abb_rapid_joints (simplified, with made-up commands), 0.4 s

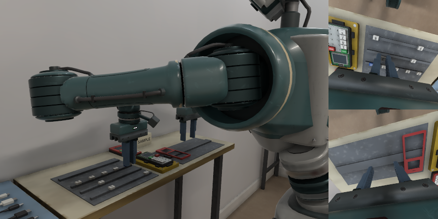R joints 83 49 -91 111 -97 86 -118, 424 -195 59, 0 0 -100, 0 100 0, 55. L joints 81 39 -91 110 81 -86 72, 413 129 50, 0 0 -100, 0 100 0, 14. Torso joints 344. Base. Camera -149 642 341, 63 -76 -17, -76 -65 2
T_ROB_R: MoveAbsJ [82.6,49.1,-90.6,110.8,-96.8,85.8,-118.2], v10, fine, tool0;
T_ROB_R: g_MoveTo 55.2;
T_ROB_L: MoveAbsJ [81.2,38.8,-91.0,110.2,81.4,-86.1,71.7], v10, fine, tool0;
T_ROB_L: g_MoveTo 14.1;
Set_torso [344.1];
Set_base [0.0,0.0,0.0];

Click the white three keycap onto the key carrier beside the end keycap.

T_ROB_L: MoveAbsJ [81.1,21.7,-90.1,102.0,81.4,-88.2,80.4], v300, fine, tool0;
T_ROB_L: g_MoveTo 10.1;
Set_base [-0.2,-0.1,0.0];
